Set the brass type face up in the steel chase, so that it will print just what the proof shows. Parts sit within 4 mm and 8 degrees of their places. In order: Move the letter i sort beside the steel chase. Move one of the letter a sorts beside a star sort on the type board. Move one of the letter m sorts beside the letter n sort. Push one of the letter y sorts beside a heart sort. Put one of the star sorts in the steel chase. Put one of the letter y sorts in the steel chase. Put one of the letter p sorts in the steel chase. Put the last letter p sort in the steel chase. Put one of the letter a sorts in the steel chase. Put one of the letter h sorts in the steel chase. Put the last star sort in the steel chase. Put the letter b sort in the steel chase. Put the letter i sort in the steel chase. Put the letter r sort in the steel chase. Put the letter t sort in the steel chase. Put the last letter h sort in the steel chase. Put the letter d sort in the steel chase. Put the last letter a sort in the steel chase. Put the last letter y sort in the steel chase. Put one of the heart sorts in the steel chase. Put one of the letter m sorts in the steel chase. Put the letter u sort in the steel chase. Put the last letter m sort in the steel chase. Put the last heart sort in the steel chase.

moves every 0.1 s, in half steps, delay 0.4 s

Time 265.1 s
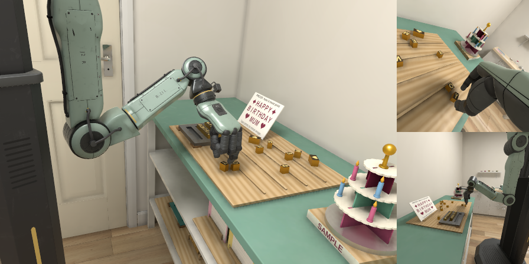C523 R520600446502600498569497428017t519531648i520582650m508552590r487548580e429580423

R505524502t500502500i500498500m501500500r500500501
R504524502t500502500i500497500m500500499r500500499
R501516503t500498501i500500501m500500501r500500501
R499508502t500502500i500496500
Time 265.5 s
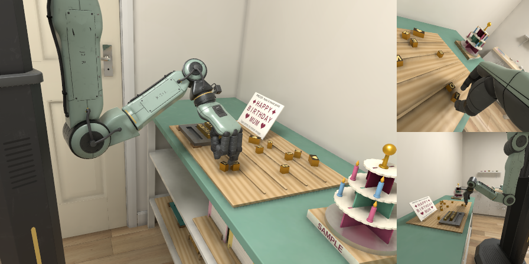C523 R520602446503600497569496428015t519532648i520580650m508552589r487548579e429580423

Rt500504500i501494500
Rt500505500i501493500
R502500501t500504500i501494500
Rt500501500i500497499
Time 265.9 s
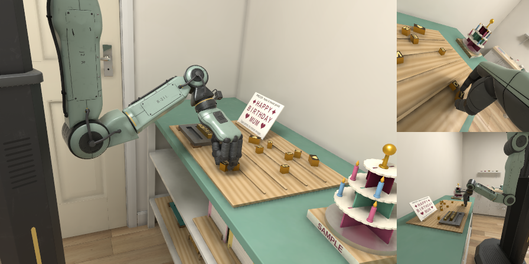C523 R521606447502600497569496427013t519533649i521578651m508552589r487548579e428580423

Rt501505499i501494498m500500498r500500498
Rt501509497i501491496m500500496r500500496
R500498500t501510497
R500488500t501511497i501490497m500500496r500500496
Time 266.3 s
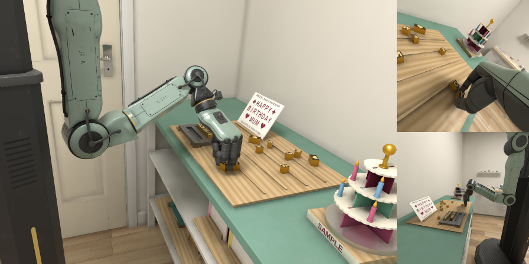C523 R521606447503600497569496427008t519535649i521573651m508552590r487548580e428580423

R499476502500498500500m500500496r500500497
R497460512500494500500m500500496r500500497
R492448527498488499500m500500496r500501497
R485454559498476499500
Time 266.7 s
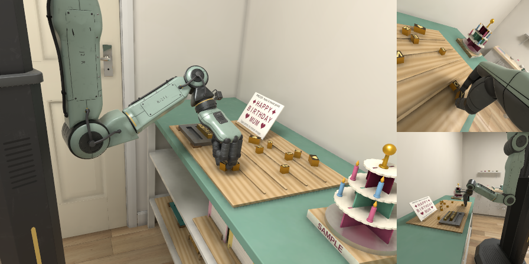C523 R521605447503600497569496427007t519536648i521572650m508552586r487549575e428580423

R479468587498462499500m500500496r500501497
R475482600499456497500
R473492604499454497500t502511497m500500497r500501497
R473498604499454497500m500501497
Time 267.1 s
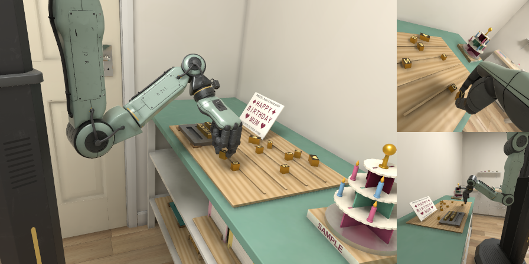C523 R520596451504600497574495433007t519536648i521572650m508553581r487549572e431580424

R473500604501454498500
R472498606501452498500r500501499
R472498606502452496500
R473500604502454496500
